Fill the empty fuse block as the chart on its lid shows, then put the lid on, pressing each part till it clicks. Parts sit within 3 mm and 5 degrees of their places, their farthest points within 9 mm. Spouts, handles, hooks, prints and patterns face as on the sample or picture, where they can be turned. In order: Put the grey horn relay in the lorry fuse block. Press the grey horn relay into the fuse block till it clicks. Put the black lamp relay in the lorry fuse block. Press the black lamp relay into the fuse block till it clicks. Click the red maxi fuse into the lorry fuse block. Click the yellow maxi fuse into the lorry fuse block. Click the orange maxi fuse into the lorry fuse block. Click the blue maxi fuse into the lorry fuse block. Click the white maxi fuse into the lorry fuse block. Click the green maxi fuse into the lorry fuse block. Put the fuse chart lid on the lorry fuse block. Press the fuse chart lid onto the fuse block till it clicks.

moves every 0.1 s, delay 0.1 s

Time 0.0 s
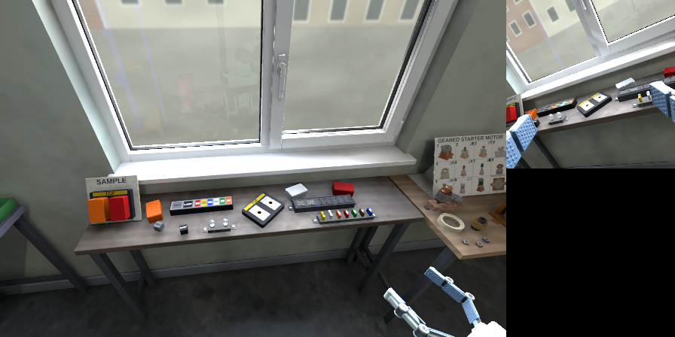C538 R588625311458506590590517541138e608534232

hold
B504502501
B513506503
B526512505
B539518507
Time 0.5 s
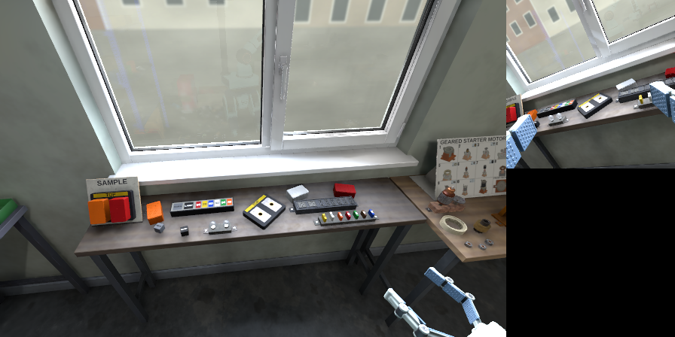C537 R588625311458506591590517541138e607534232

B548522509
B553525511
B555526511
B553525510
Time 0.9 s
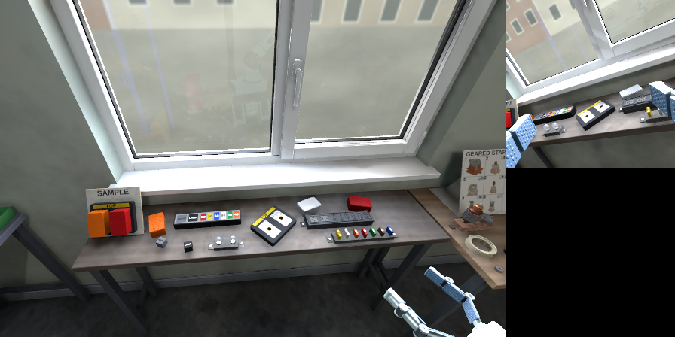C538 R588625311458506590590517541138e608534232

B547522509
B539518508
B528513506
B515507503
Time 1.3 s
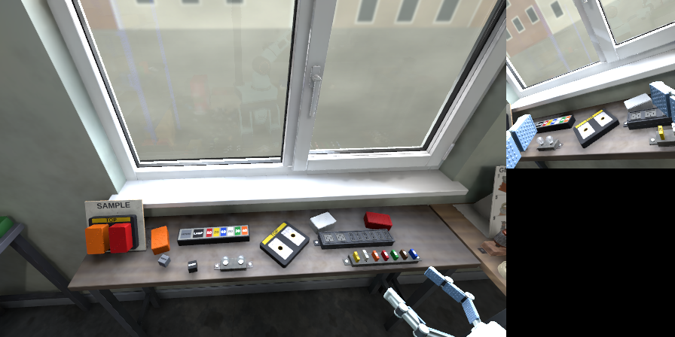C538 R588625311458507590590517541138e608534231

hold
hold
hold
hold
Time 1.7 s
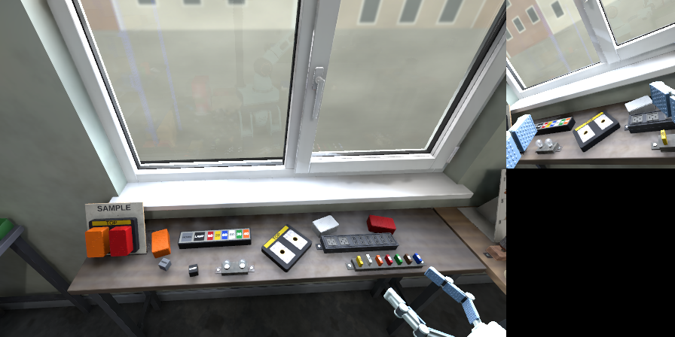C538 R588625311458506591590517541138e608534232

hold
hold
R496502504499498498460
R491505509497496496460
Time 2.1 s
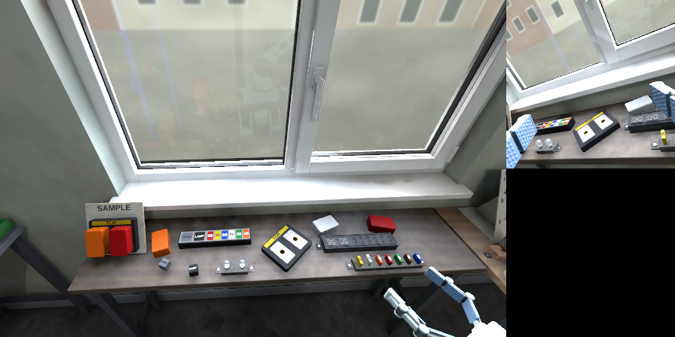C538 R587625312457507590590516541137e608534232

R484509516496494494460
R479511520495493492460
R474513524493491490460
R470515527492490489460
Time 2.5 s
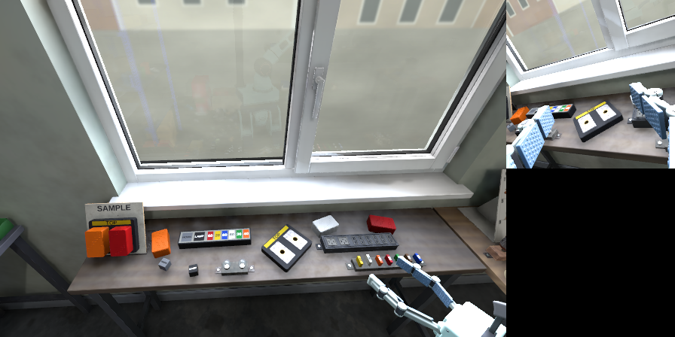C538 R579630320449519584586510550086e606531241

R467516528492489488460
R465516527492489488471
R462516526492490488500
R459517526492490487500e484490531
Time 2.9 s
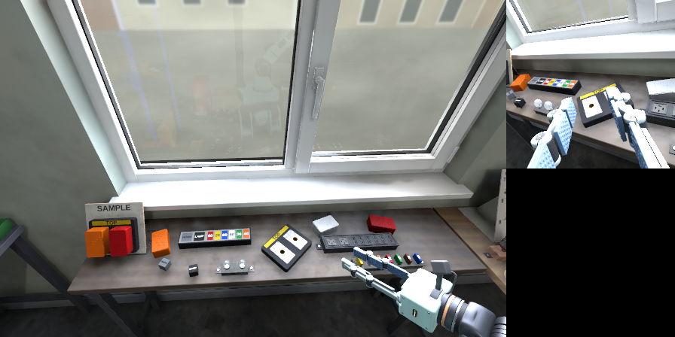C538 R561638333441541569576501565043e601526256

R457516525492490488500e483491531
R455515523492490489500e482492533
R454514522492490489500e481494533
R453514520493491489500e481496533
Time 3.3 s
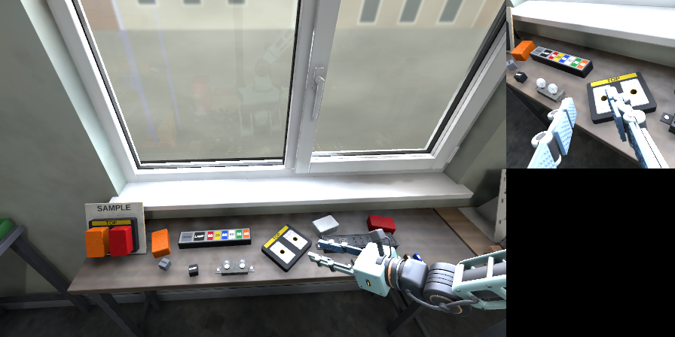C538 R542645343439558554565497576043e594523270

R452513518494492490500
R450512516494492491500
R450511514495493492500
R450510511495493493500
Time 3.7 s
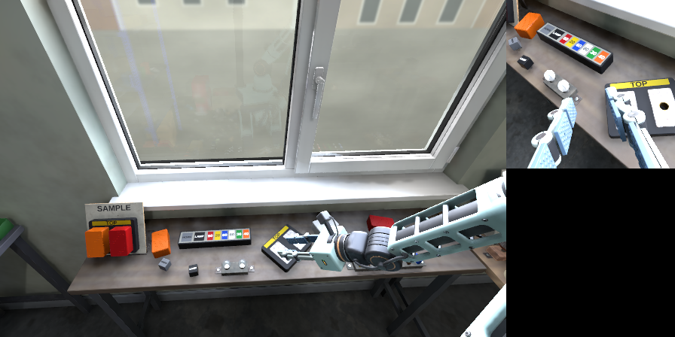C538 R520651350442570541555496584043e585524285

R448509509495494493500
R446509508496494494500
R447508505497495494500
R447507503497496495500
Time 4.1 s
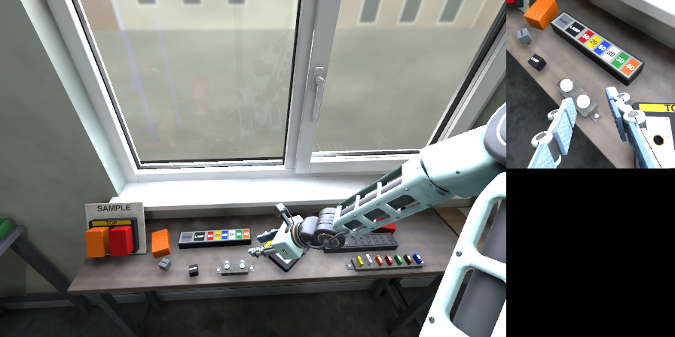C538 R498655353446578532547497588043e571525298

R445505502497496496500
R445505501498496496500
R446505500498497496500
R445504499498497497500
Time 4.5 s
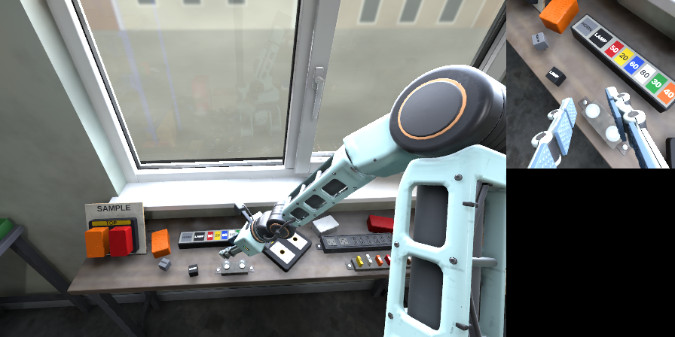C538 R477658353449582526542497591043e549525306

R447505499498497497500
R447505499498497497500
R446505498498496497500
R447505499498497497500
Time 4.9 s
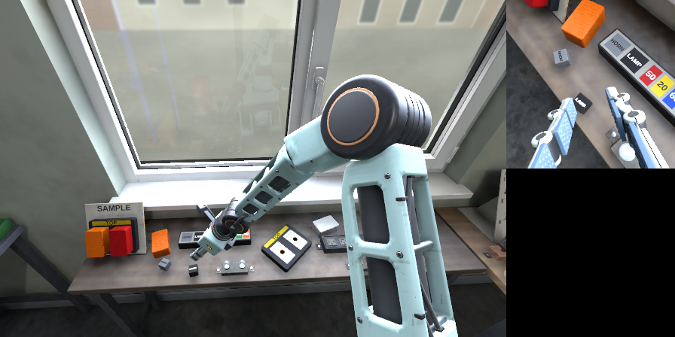C538 R454660353452585521538499593043e534530312

R452504499498497497500
R457504498498497498500
R469503499499498498500e480512506
R480502500e484506501
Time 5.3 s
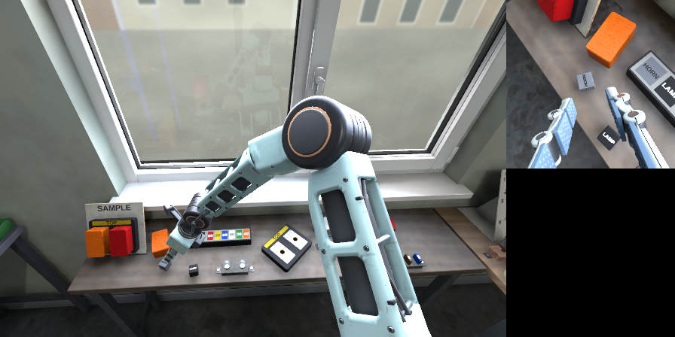C538 R436662352456588516534500594043e523537316

R491500500500500500500e493503500
Re499501500
hold
hold
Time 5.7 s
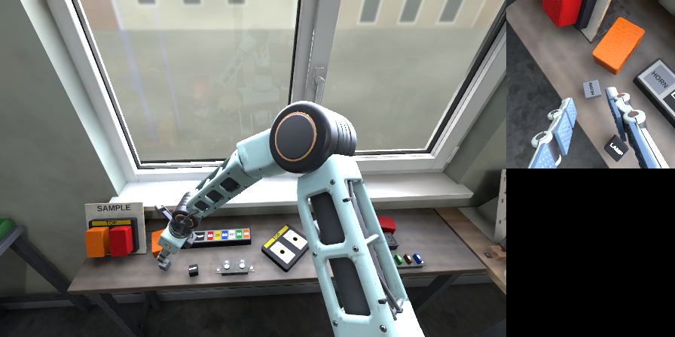C538 R434662353456588516534500594043e522537317

R498504501
R496510502
R492519503500501500500
R490527504
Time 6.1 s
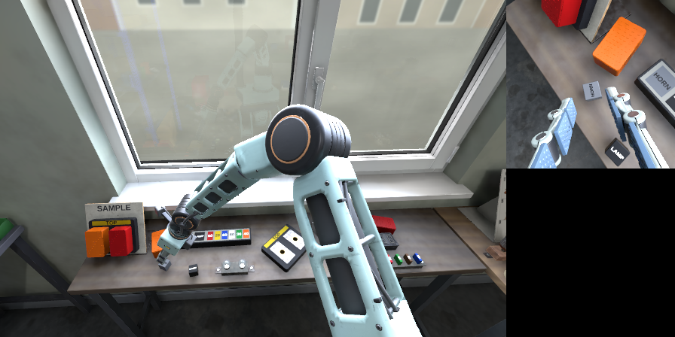C538 R432667353456588516534500594043e518540318

R488529504500501500500
R490527503
R492523503
R495519502501501500500
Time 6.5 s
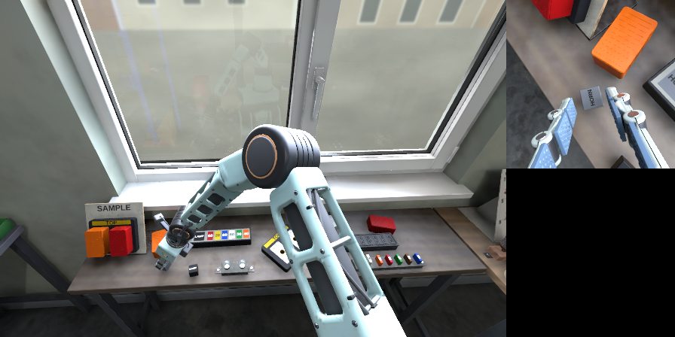C538 R428678355456588516535500594043e510548320

R498514502
R498510500
R499506501
hold
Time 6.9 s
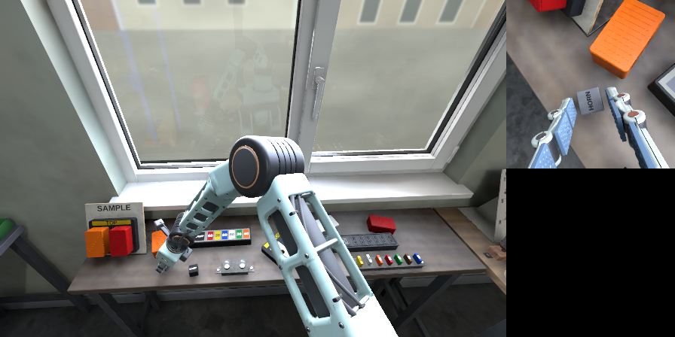C538 R427683355456588517536500593043e506551320

R500500500
hold
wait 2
R500500500500500500460
R500500500500500500460
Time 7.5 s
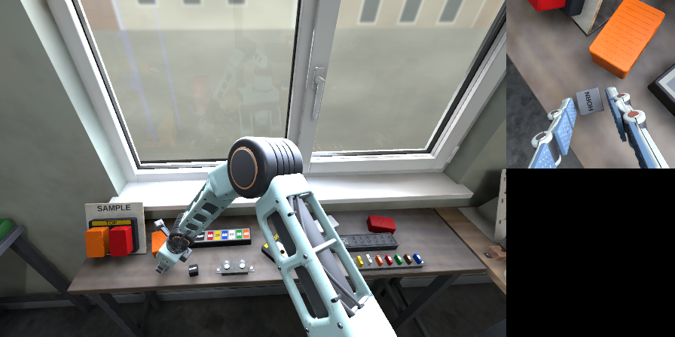C538 R427683355456588517536500593036e506551320

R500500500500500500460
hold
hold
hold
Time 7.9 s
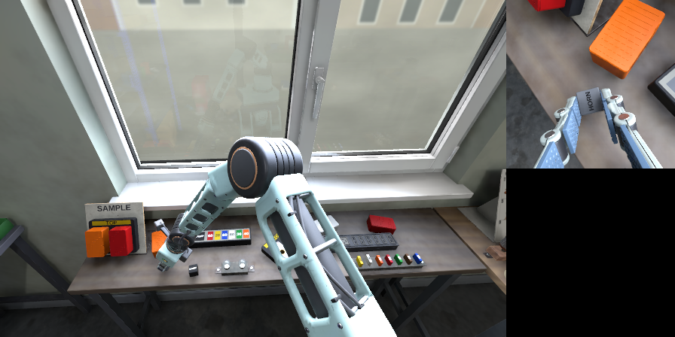C538 R427683355456588517536500593028e506551320

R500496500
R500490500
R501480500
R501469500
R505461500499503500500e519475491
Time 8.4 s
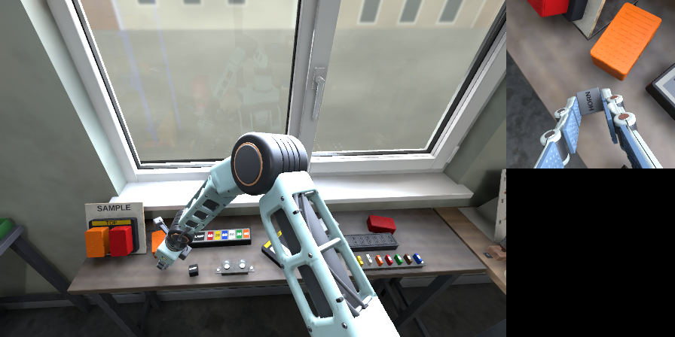C538 R427677355456588517536499593029e510546319

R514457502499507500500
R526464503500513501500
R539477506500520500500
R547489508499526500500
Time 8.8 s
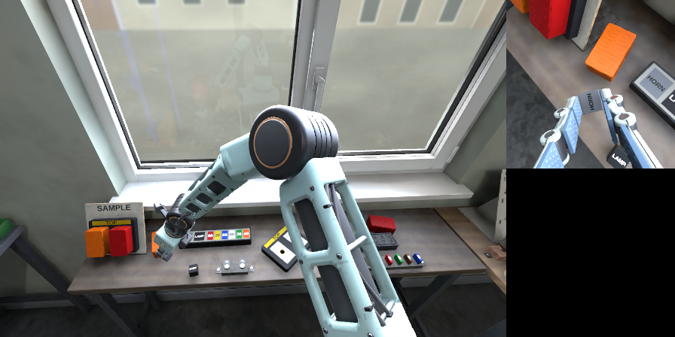C538 R435661356459588524549500587021e514531308

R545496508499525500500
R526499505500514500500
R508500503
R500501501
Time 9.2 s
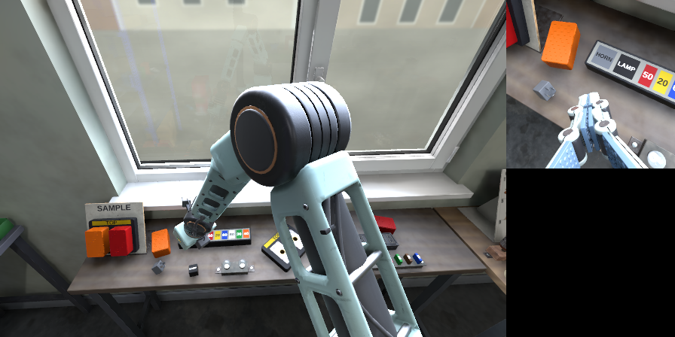C538 R450659359466588533571500570000e510525299

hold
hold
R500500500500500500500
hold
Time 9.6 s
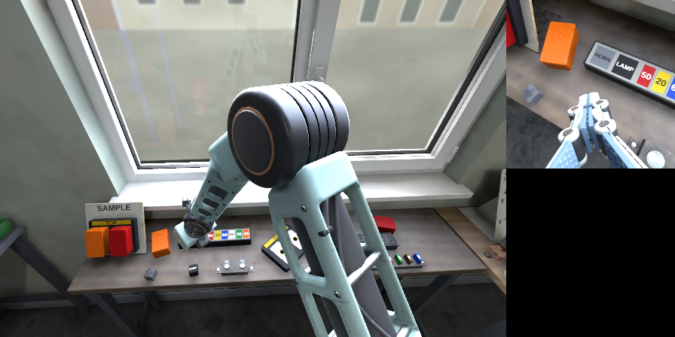C538 R450659359467588533571500571000e509525299

hold
R497502499501498501540
R493505497502495503540
R487509494503491505540
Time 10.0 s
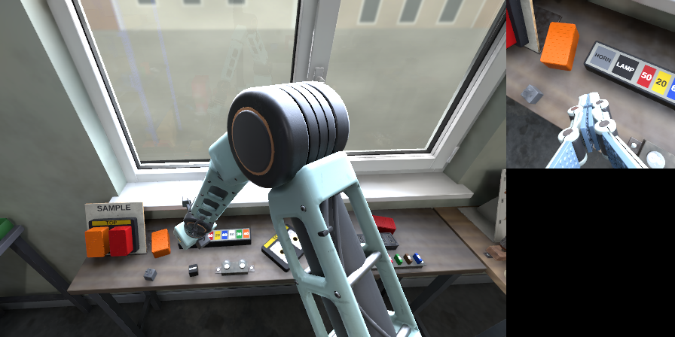C538 R449660359465587533569500572003e508526299

R482512493503488507535
R478514491504486508500
R477514491505486508500
R476514489505485509500
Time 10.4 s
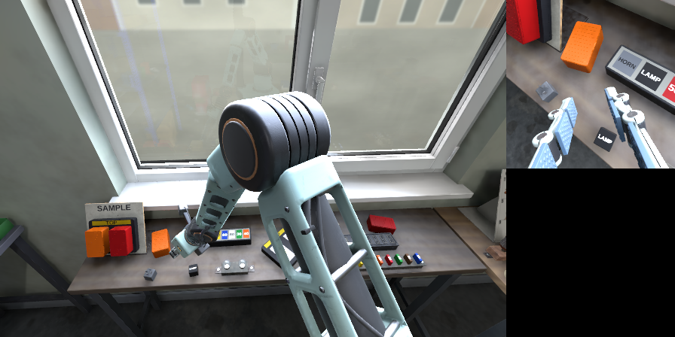C538 R441665355450581530555503583043e504531303

R477514490505485509500
R478514491505486509500
R477514490505485509500
R478514490504486508500
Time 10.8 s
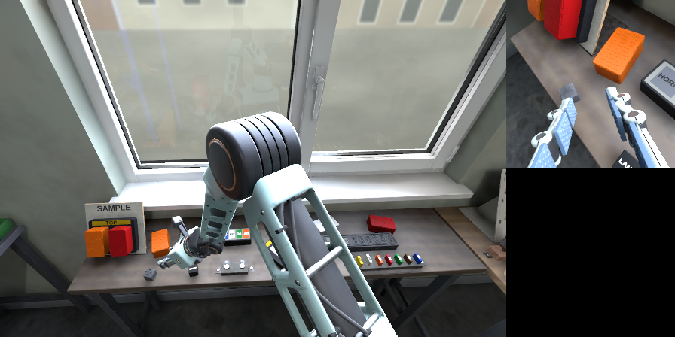C538 R431671351434572523535503594043e500541310

R481512491504487507500
R485510492503490506500
R491506495502494504500
R496503498501497502500
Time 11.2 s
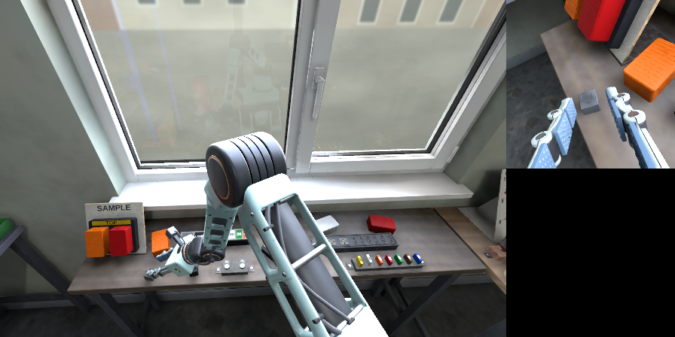C538 R423676347424563514518500598043e498549314

hold
hold
hold
R498504500
R496508501
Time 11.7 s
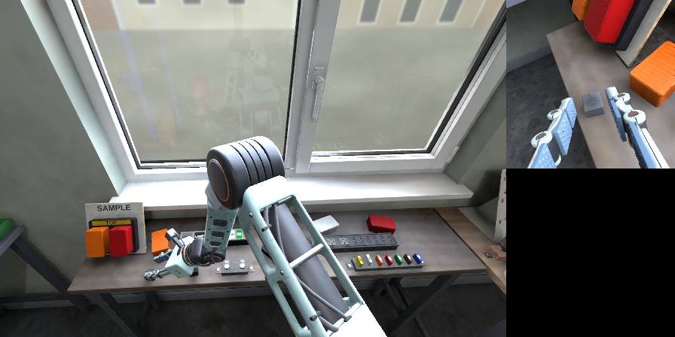C538 R423677347423563513517500599043e498550315

R494512501
R494514501
R494515500500499500500
R494514500
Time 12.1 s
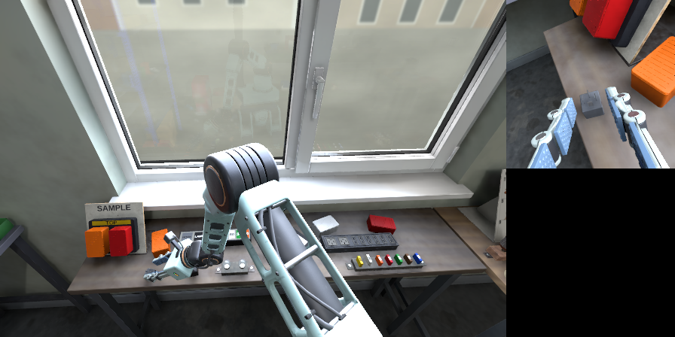C538 R421682347423563513517500599043e496555317

R495512500
R495509500
R497506500
hold
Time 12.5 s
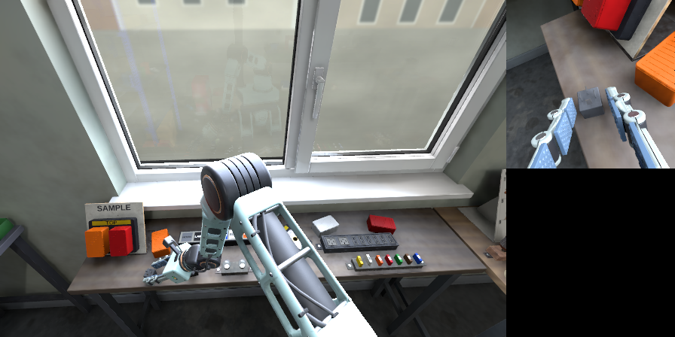C538 R418687347423563512516500599043e494560318

hold
hold
R500500500500500500460
R500500500500500500460
R500500500500500500460
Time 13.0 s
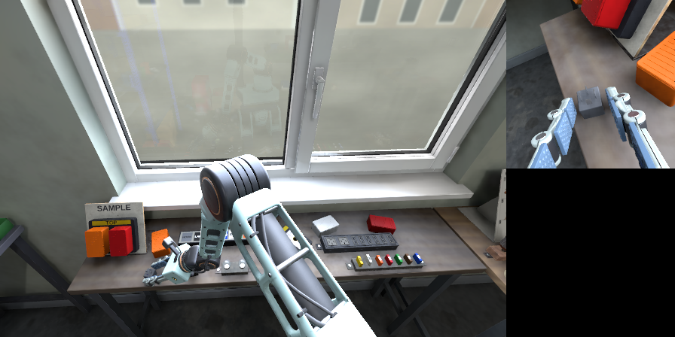C538 R418687347423563512516500599037e494560318

hold
hold
hold
R500496500
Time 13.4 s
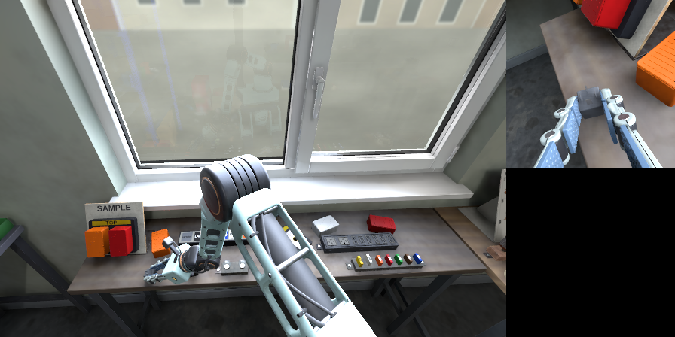C538 R418687347423563512516500599028e494560318

R501490500
R500479500
R500469500
R503461499500500499500
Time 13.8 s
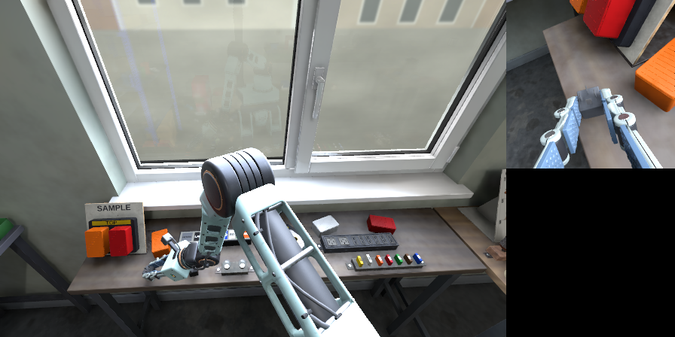C538 R418679347423563513516500599028e496552315

R508458500499500498500
R519462501497501495500
R534472504495503490500
R545483504493504487500e524469486
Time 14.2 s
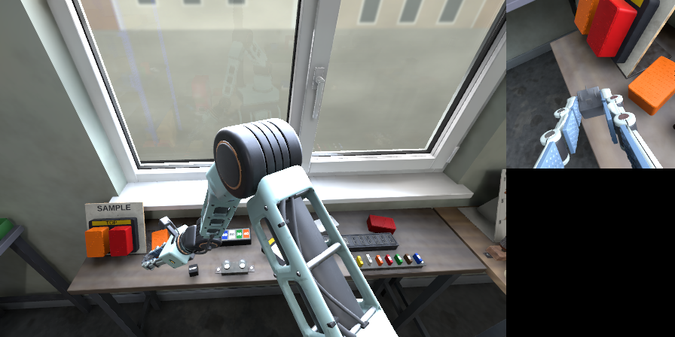C538 R427663348429570512519502598028e505536309

R552494505492504484500e517476486
R555502506492505483500e506483485
R555504506492505483500e495487482
R556503506492505483500e488491482
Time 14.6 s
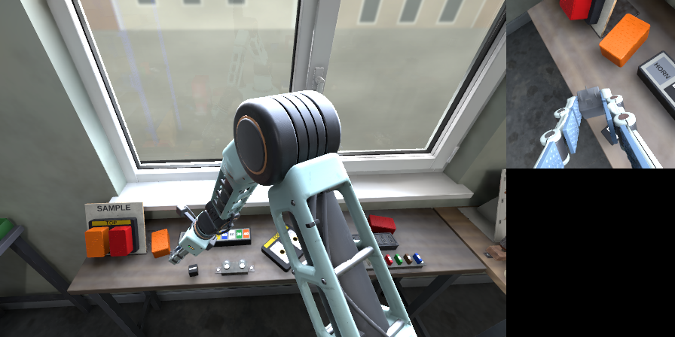C538 R453662350451587507528508596028e509528302

R556503506492505482500e484495484
R556504505492505482500e483499488
R557504505492505482500e483503492
R557504506492505482500
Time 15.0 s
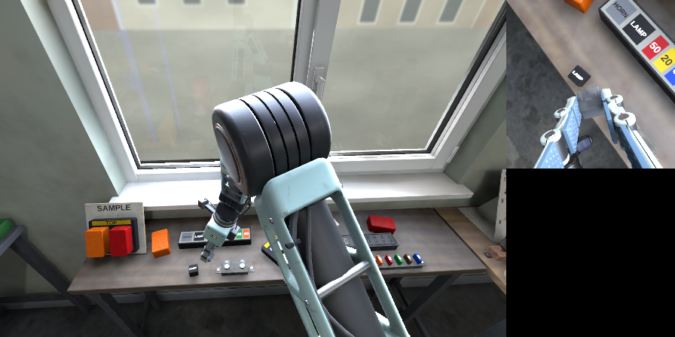C538 R474662352471596500536511593028e504526297

R556503506492505482500
R556504505492505482500
R557503505492505482500
R557503505492505482500
